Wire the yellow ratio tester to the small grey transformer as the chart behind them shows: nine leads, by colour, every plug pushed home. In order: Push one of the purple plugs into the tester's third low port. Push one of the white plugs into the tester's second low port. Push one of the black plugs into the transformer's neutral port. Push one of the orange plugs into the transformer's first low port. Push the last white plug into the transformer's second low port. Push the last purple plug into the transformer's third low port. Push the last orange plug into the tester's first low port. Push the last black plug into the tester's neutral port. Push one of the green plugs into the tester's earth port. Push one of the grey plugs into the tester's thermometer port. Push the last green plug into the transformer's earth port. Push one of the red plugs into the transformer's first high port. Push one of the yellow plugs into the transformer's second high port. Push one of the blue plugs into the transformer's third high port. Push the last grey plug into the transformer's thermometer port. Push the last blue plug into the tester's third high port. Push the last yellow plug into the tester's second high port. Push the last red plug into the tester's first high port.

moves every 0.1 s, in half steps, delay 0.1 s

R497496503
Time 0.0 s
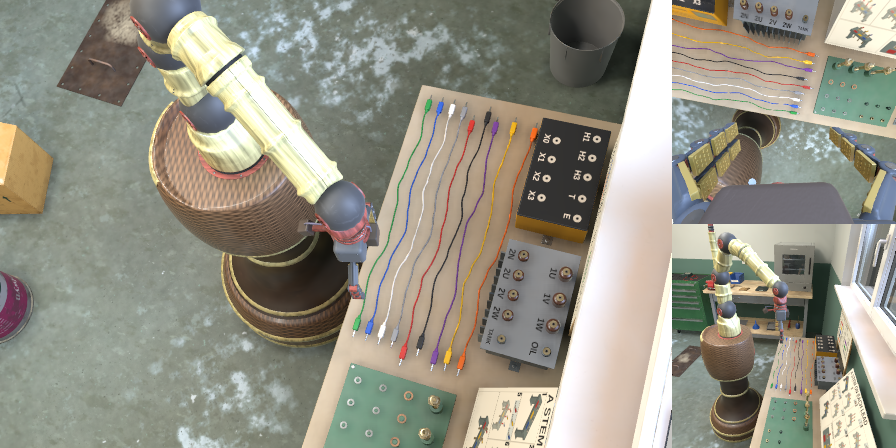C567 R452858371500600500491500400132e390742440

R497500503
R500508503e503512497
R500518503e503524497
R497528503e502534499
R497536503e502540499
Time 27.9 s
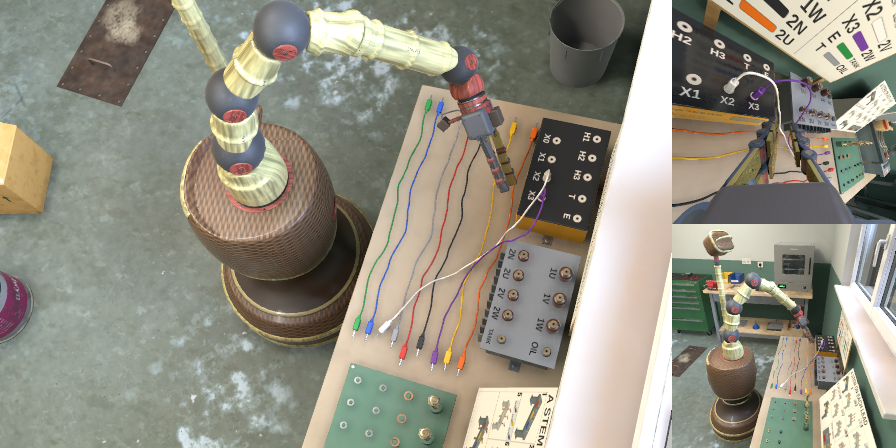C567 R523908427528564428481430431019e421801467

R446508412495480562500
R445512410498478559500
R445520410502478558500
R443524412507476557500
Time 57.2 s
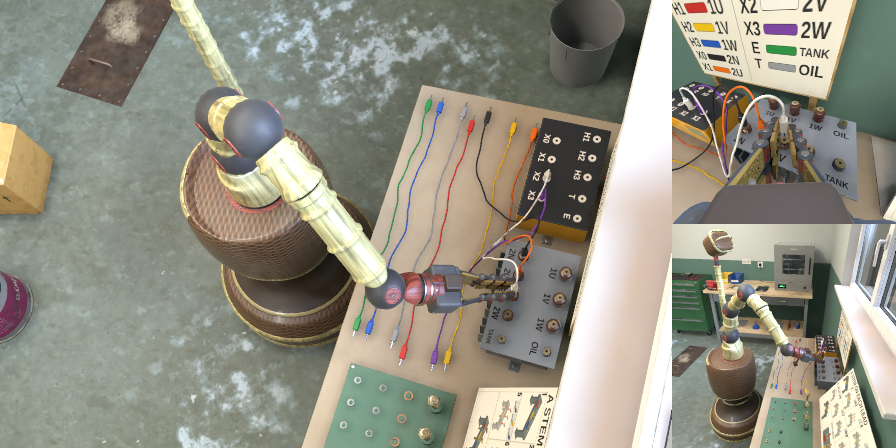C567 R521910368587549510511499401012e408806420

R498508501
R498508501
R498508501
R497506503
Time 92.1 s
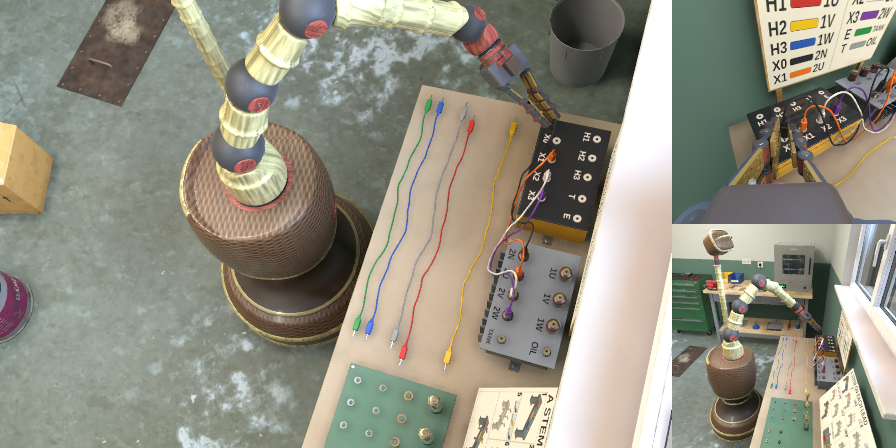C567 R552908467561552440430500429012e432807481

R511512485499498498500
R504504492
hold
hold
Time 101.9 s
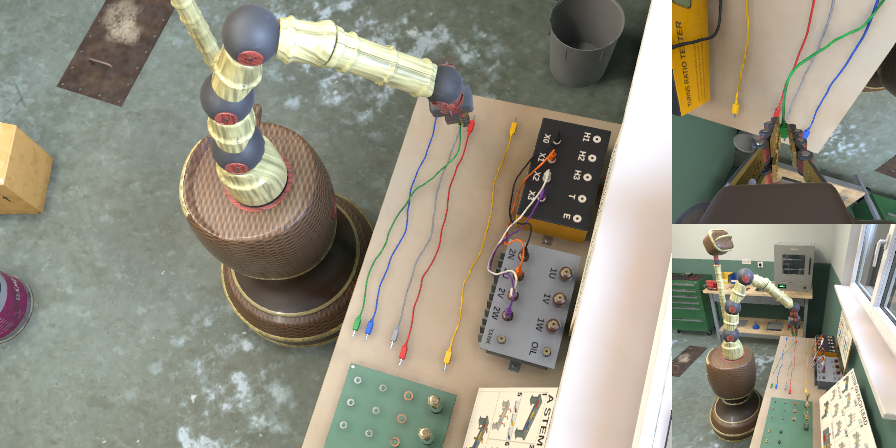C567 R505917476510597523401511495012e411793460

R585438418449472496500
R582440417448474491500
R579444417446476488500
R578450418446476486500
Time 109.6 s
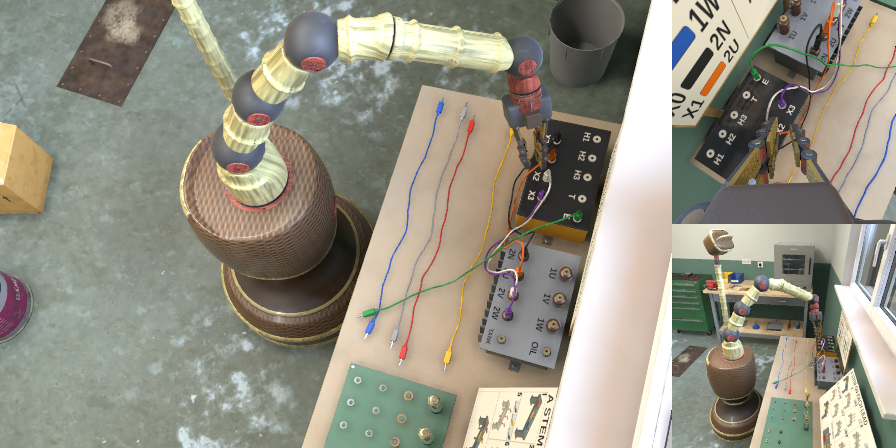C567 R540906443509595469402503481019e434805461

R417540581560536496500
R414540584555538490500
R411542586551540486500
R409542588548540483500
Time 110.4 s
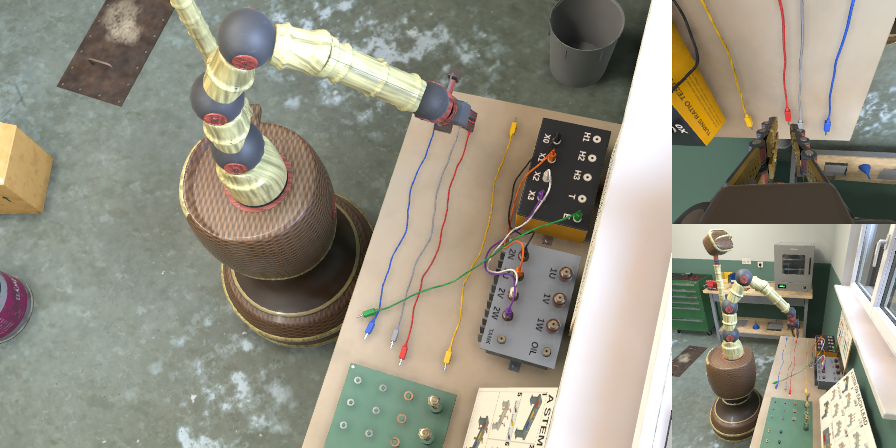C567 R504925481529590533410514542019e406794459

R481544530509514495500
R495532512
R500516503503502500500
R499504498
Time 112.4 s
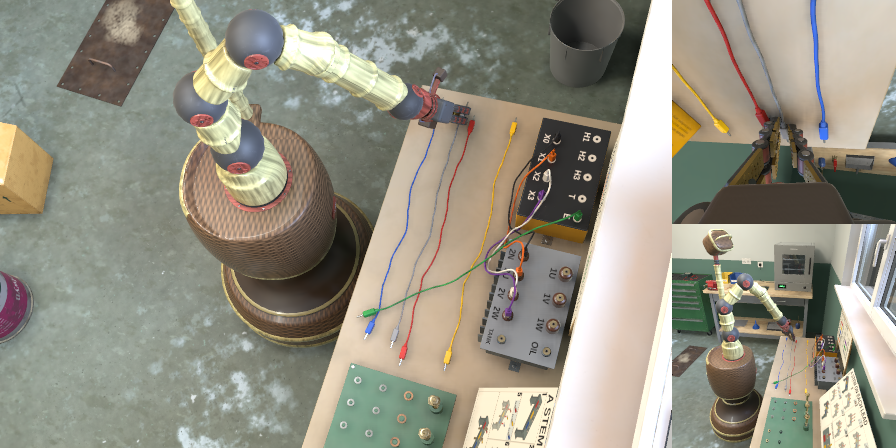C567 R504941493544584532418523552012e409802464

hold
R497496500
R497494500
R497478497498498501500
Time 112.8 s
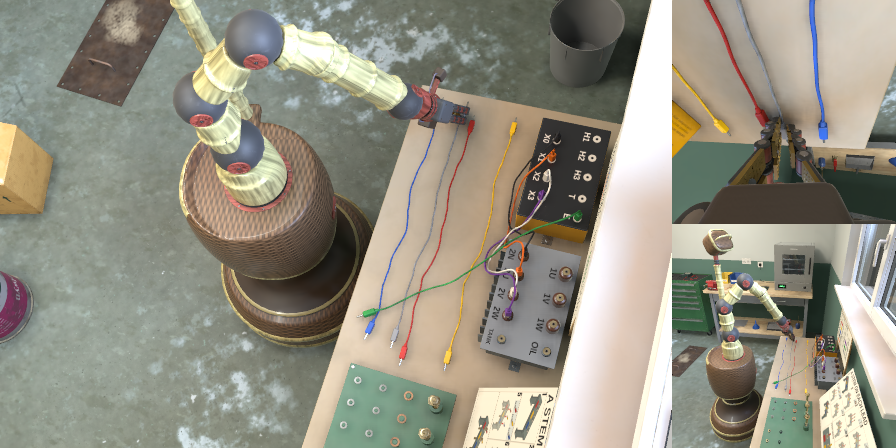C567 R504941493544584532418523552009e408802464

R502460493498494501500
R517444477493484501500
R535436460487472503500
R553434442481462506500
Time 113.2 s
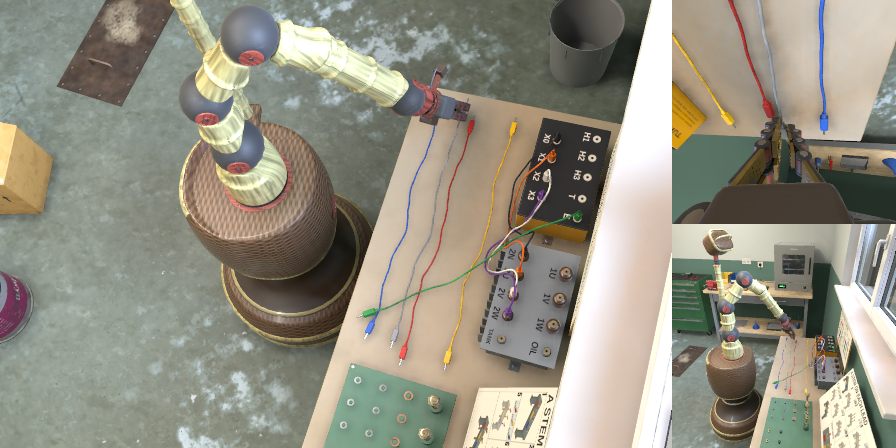C567 R505934491542585532415524547009e407797463

R567436428475458508500
R575434421467456507500
R578430418460454508500
R578428421453456506500
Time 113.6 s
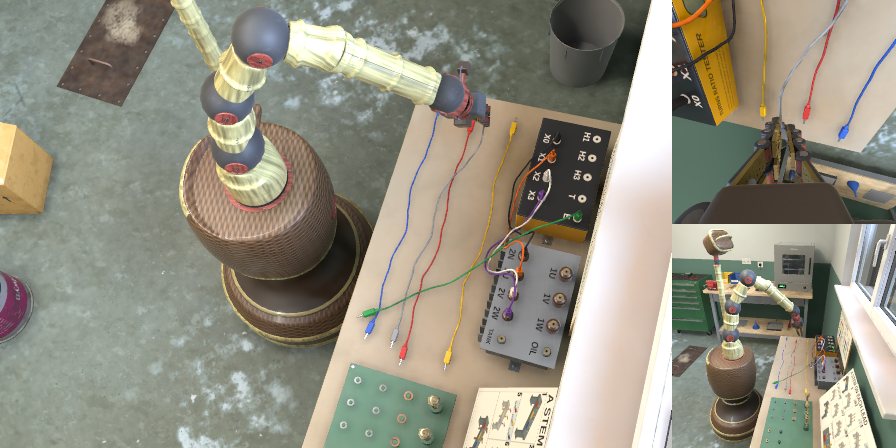C567 R518921477528592527404525514009e414795459

R577428424449462504500
R574430430443466501500
R572434431438468498500
R570444431434470493500
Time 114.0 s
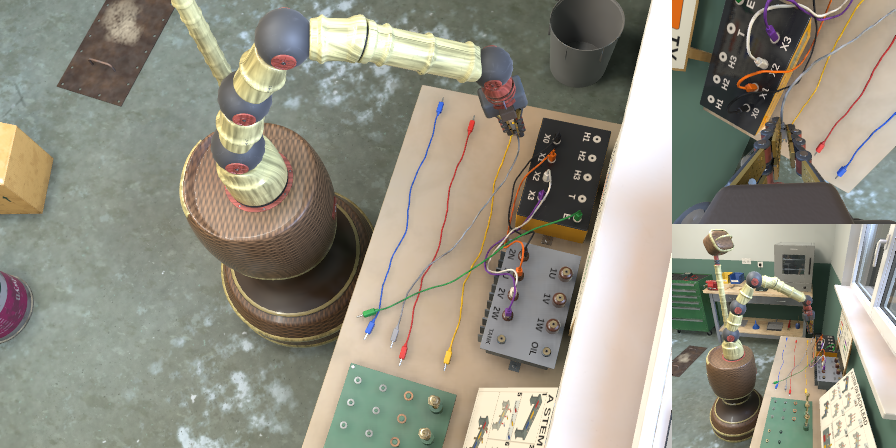C567 R535906461519598498404518477009e424799461

R570456431433472489500
R567476428432474482500
R564492427432476476500
R558508432437478472500
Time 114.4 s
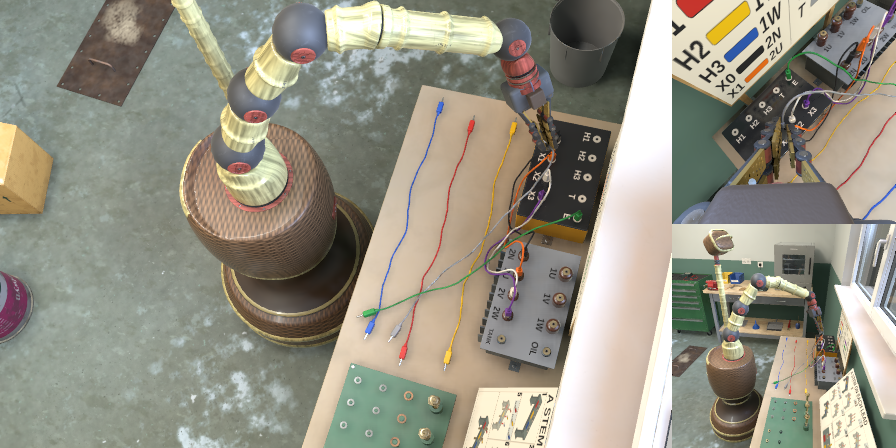C567 R550898446530586458412507452008e431803465

R555516438444478471500
R545528448458482475500
R531538463475488482500
R514526480
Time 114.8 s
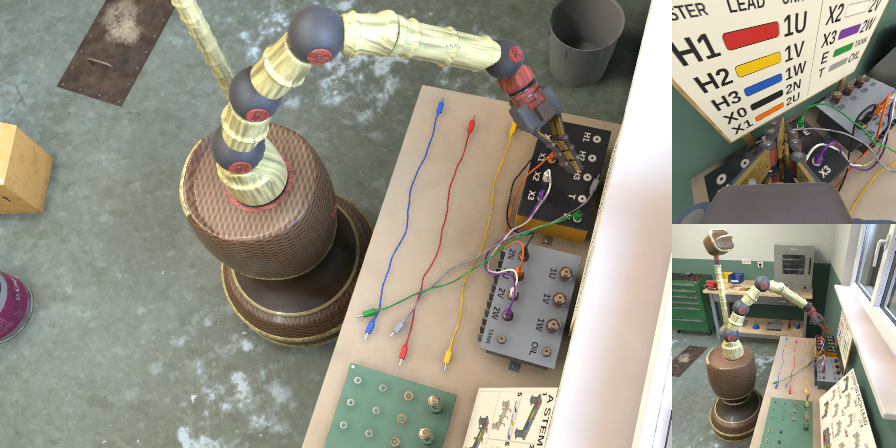C567 R562902432551557435421501439000e437808467

hold
hold
hold
hold
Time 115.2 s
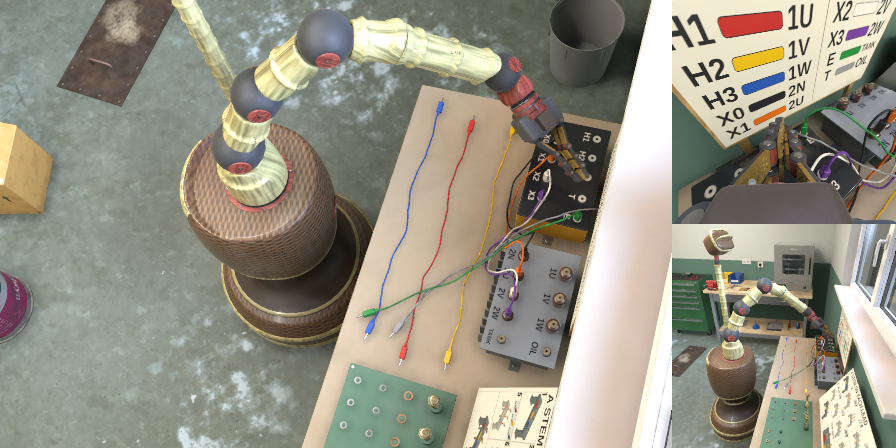C567 R564905430554551434422501437000e440811467

R499498498
hold
hold
hold
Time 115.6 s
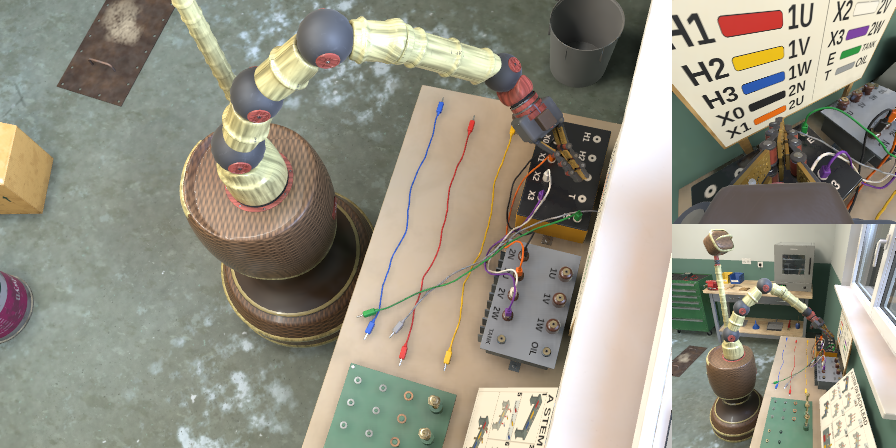C567 R564905430554551434422501437000e440811467

hold
hold
R497496497500500500518
R497494497501498504500
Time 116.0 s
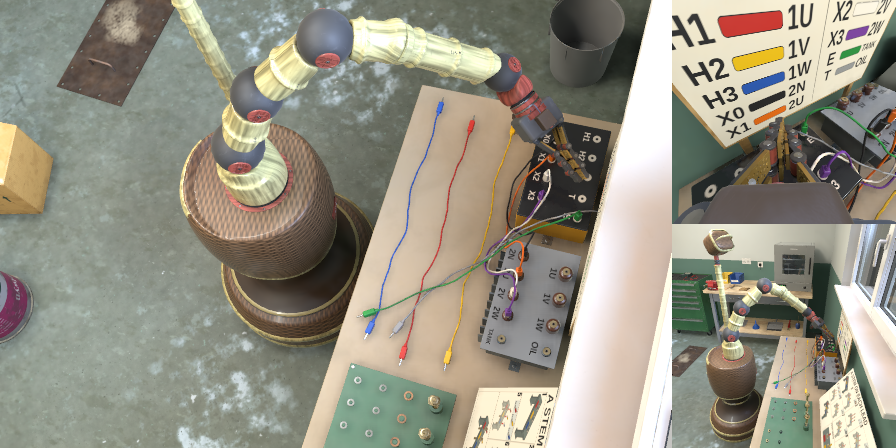C567 R564905430554551434422501437000e440811467

R493488495502490512500
R492480494503484519500
R488474489504480526500
R488474489506476532500
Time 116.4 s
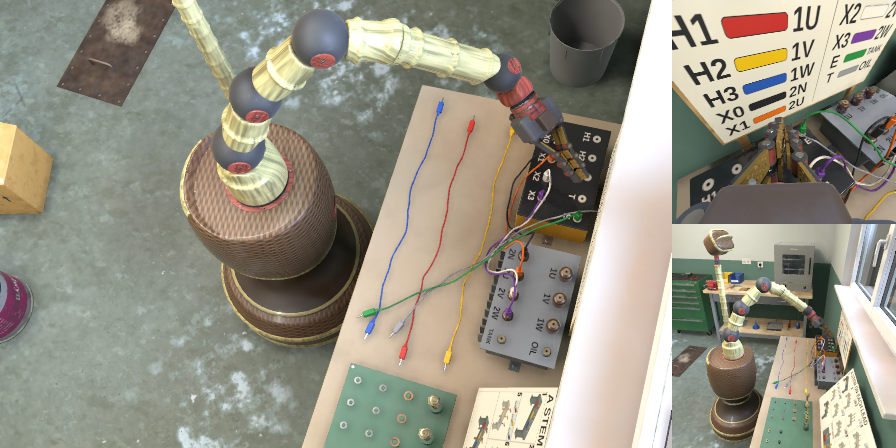C567 R563903429554556438427495432003e437808465

R488472489507476533500
R488472489506474532500
R488472489504474533500
R487472488504474533500
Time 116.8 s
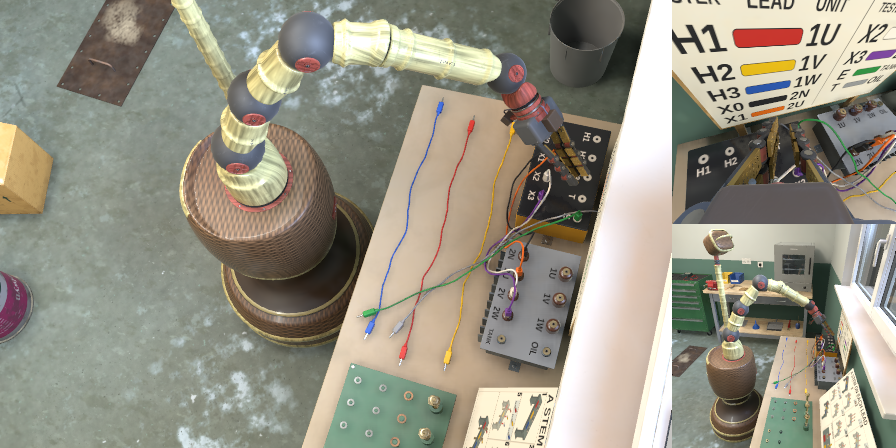C567 R561898427549571450443482420018e432804461

R485478489506474535500
R485482489506474535500
R485496489507474536500
R484508485507472536500
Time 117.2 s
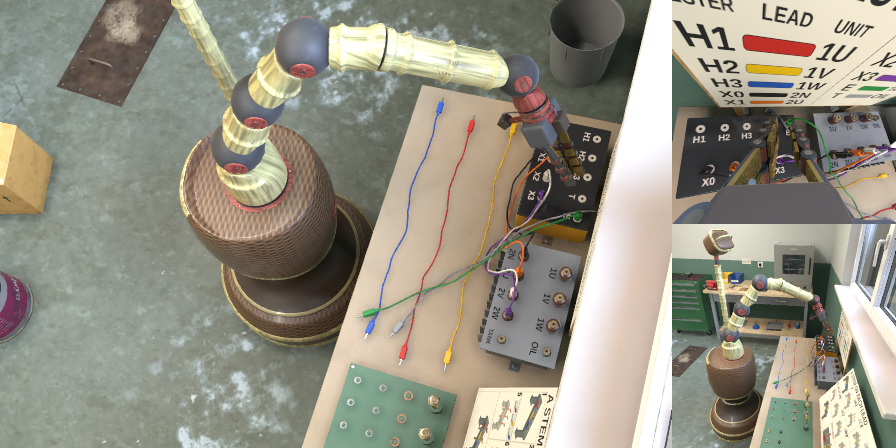C567 R558894425539584461466474410018e432803457

R483518483505472537500
R482518481504474536500
R483522483504476533500
R486526483505480527500
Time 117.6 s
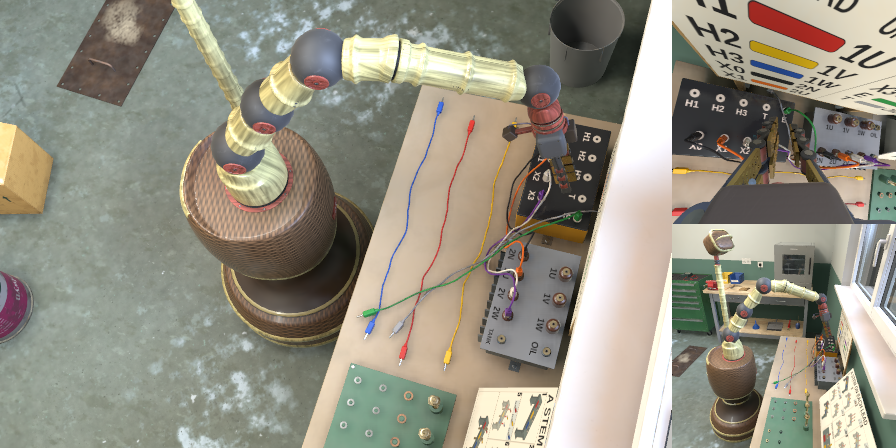C567 R556897422521593471493472404018e439807453

R490532482501486517500
R494536481501494507500
R496540480500498503500
R499540480
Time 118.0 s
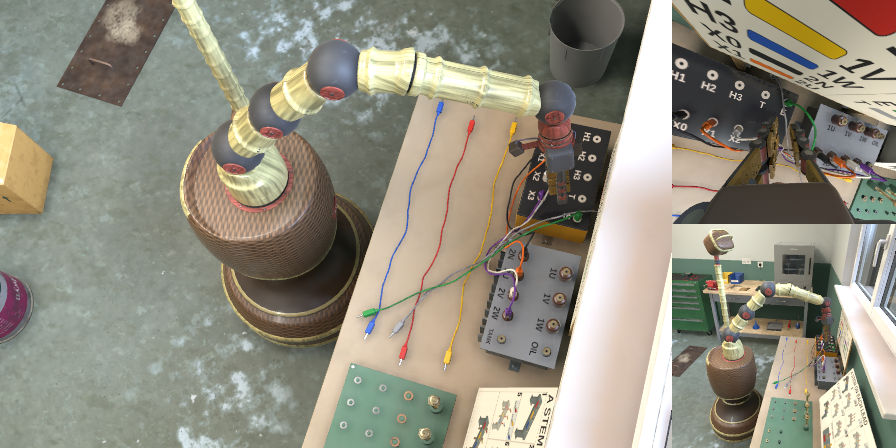C567 R554904419511596475507474404018e445812450

R501536483
R501526486
R499514490
R499504496
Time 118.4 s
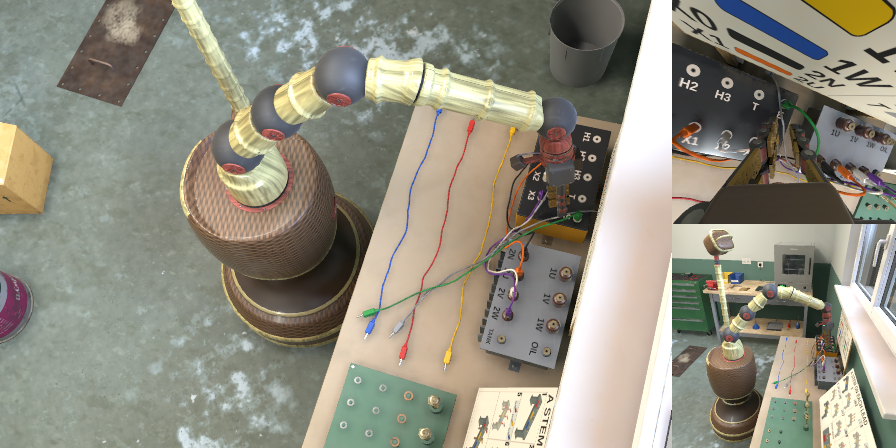C567 R554913415510596475508474404018e448815448

hold
R497498500
hold
hold
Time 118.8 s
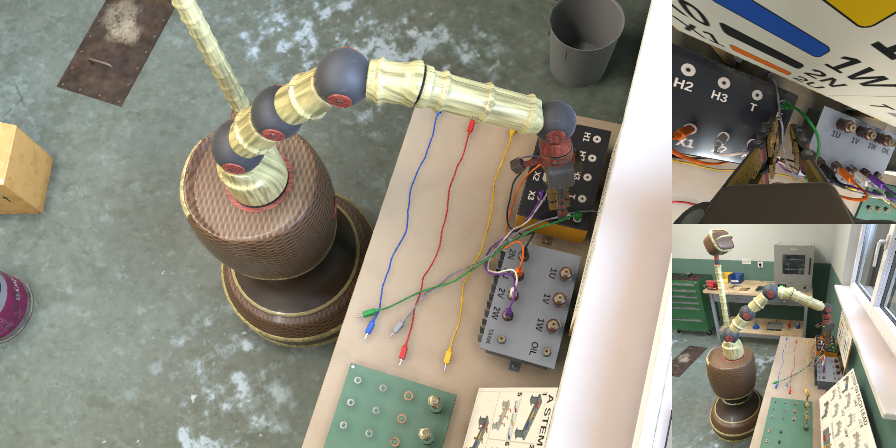C567 R555914415511596475507474404018e448815448

hold
R497504500e510524499
R500514500
R499520498
R502514496
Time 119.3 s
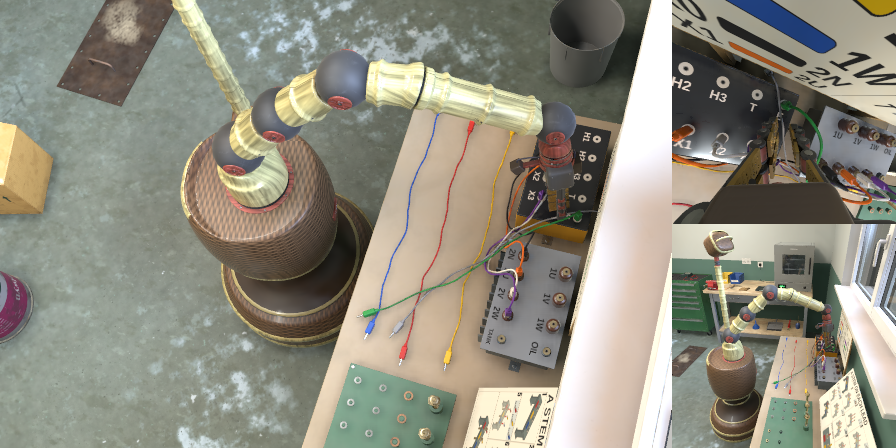C567 R554916415510596475508474404018e448818448

R497516497
R499514496
hold
hold
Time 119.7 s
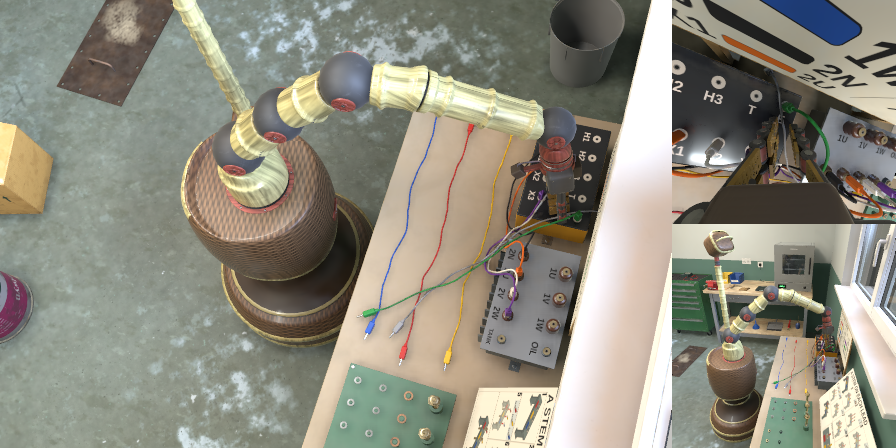C567 R555919414511596475507474404018e449819447

R497496500500500500482
hold
hold
hold
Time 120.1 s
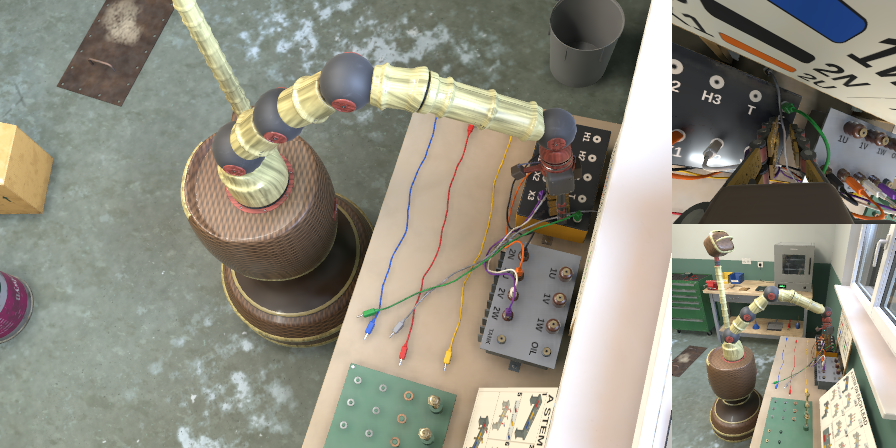C567 R555920414510596475508474404016e450819447

hold
hold
hold
hold
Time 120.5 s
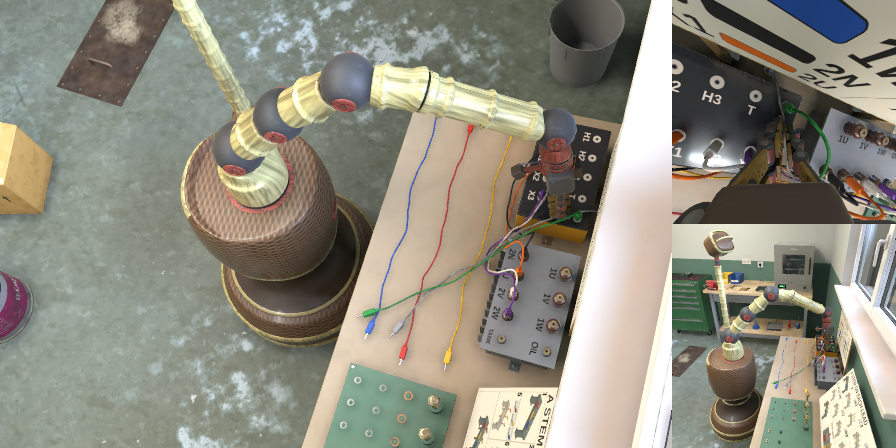C567 R555920414510596475508474404003e450819447

hold
hold
hold
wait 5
R498496501
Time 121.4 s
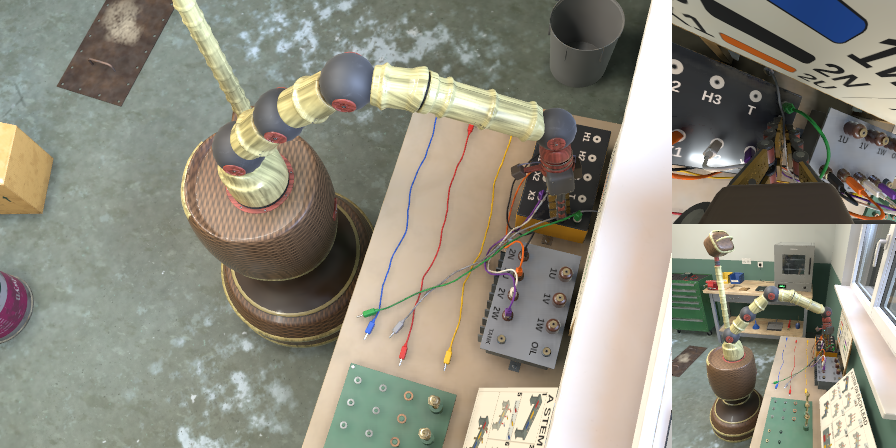C567 R555920414510596475508474404003e450819447

R498492501
R497484503
R495472507
R493460511
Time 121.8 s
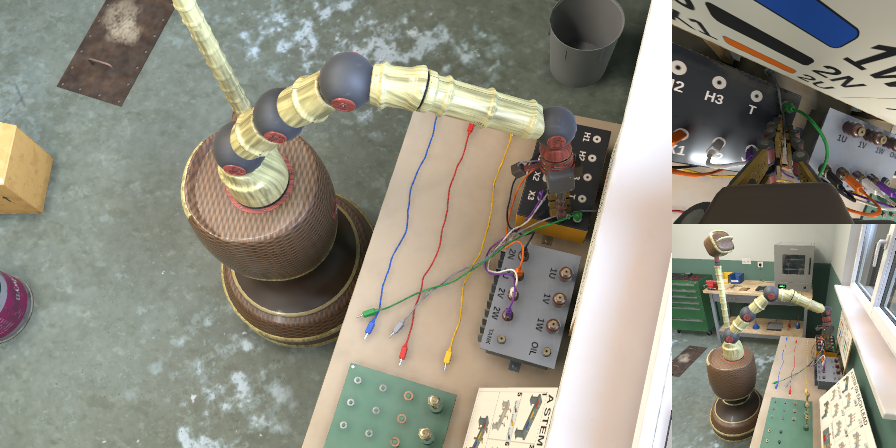C567 R555918414510596475508474404003e449819447

R492450515
R489444515502500499500
R488442513503498497500
R485442510505496496500
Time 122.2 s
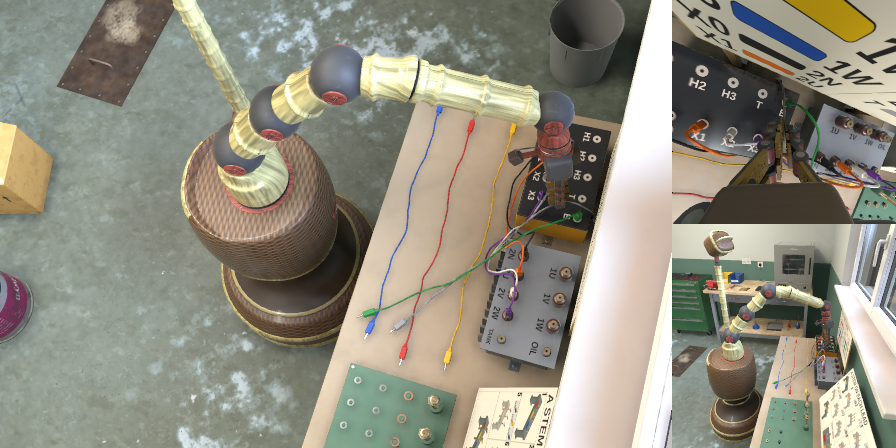C567 R553908418511596475508474404003e445815449

R482438507508494494500
R475438505508492491500
R471438503508490491500
R469440500505486490500
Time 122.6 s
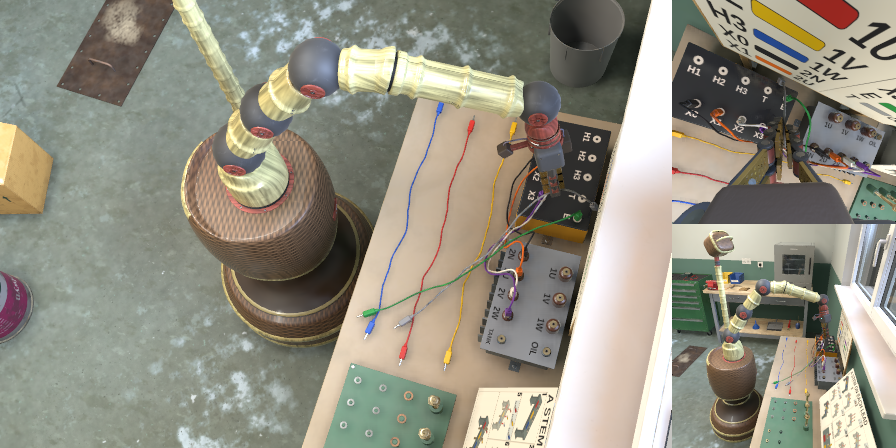C567 R549895419518596480511478403003e437808449

R468440496502484487500
R465442493501480486500
R464442494500480487500
R464444494500480487500
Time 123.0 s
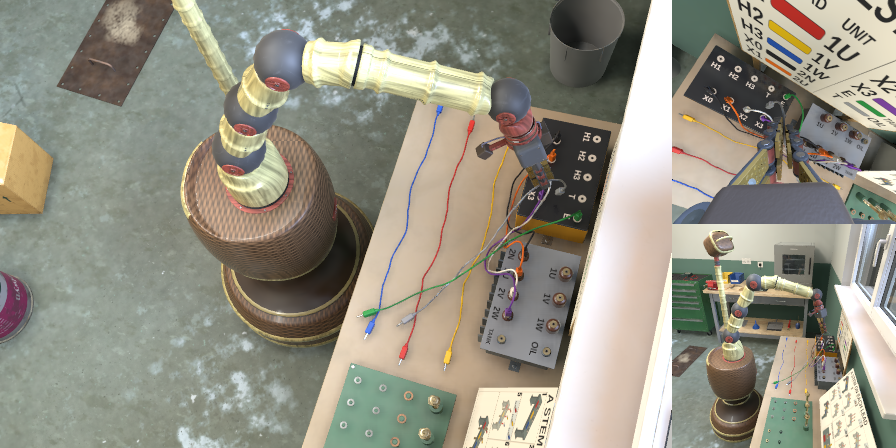C567 R542883419530594485522478405003e423800450

R466446494500480487500
R472456495499484490500
R479468497499488493500
R487482498
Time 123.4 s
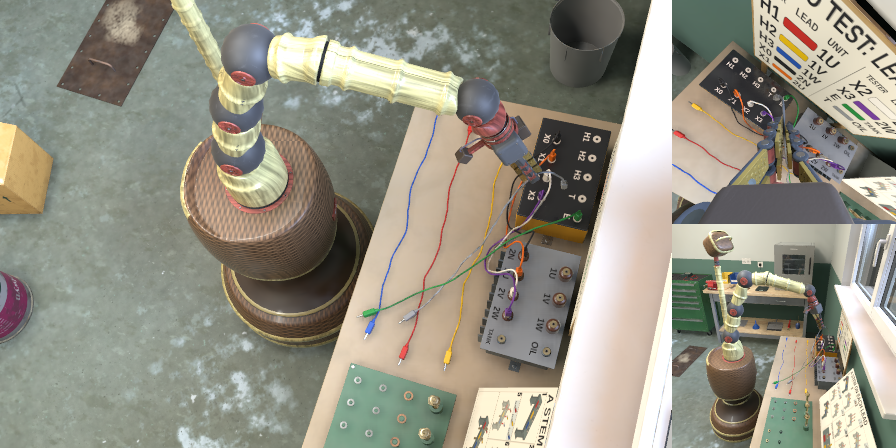C567 R536873418539591489532475409003e409794450

R494490500500498497500
hold
hold
hold
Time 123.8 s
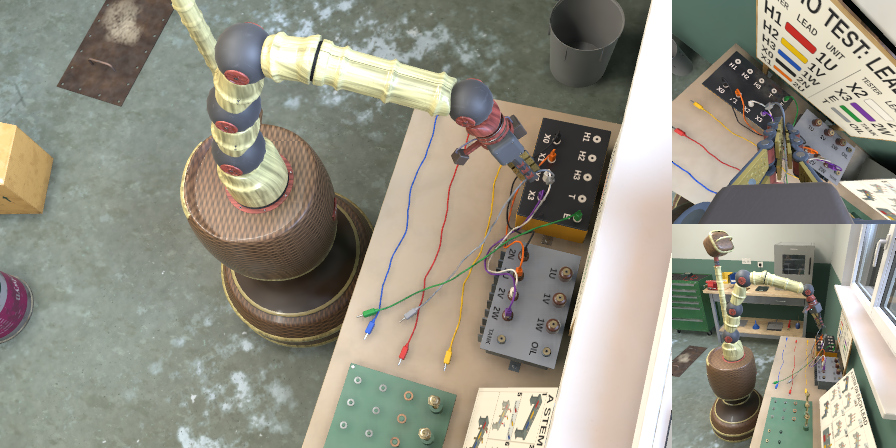C567 R535872418541591490534475409003e407793451

hold
hold
hold
hold
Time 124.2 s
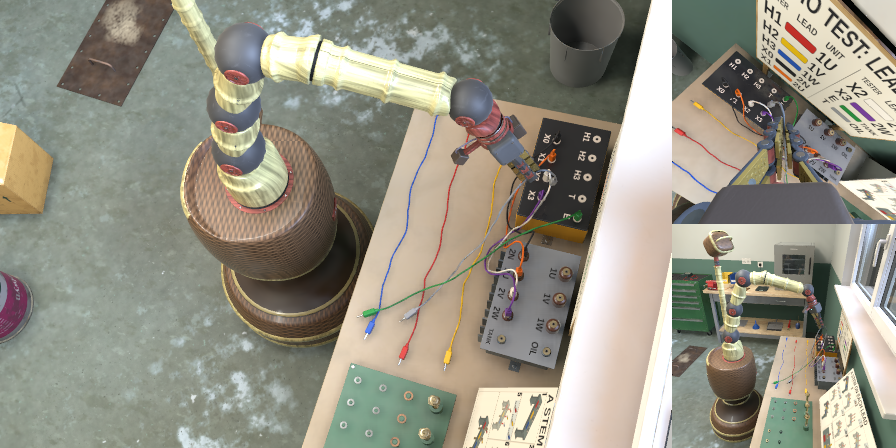C567 R535872418541591490534475409003e406793451

hold
hold
hold
hold
